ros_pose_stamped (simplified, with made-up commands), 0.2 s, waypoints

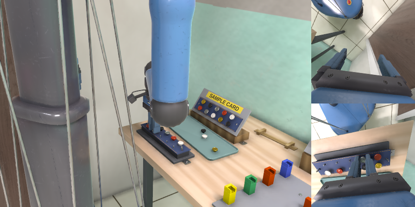R 325 -77 51, 0 0 -100, 57 82 0, 19. L 371 341 137, 0 0 -100, 5 100 0, 94. Base. Camera -652 -490 617, 84 36 -40, 40 -92 2
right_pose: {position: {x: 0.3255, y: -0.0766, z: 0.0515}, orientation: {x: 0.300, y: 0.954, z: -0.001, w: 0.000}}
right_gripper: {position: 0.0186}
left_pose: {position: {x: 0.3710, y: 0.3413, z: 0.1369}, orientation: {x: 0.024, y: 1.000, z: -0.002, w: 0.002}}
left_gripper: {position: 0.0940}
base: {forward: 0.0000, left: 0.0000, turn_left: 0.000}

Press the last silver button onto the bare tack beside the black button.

right_pose: {position: {x: 0.3254, y: -0.0770, z: 0.0416}, orientation: {x: 0.298, y: 0.954, z: -0.001, w: 0.001}}
right_gripper: {position: 0.0000}
left_pose: {position: {x: 0.3710, y: 0.3415, z: 0.1363}, orientation: {x: 0.024, y: 1.000, z: -0.002, w: 0.002}}
base: {forward: 0.0001, left: 0.0003, turn_left: 0.000}
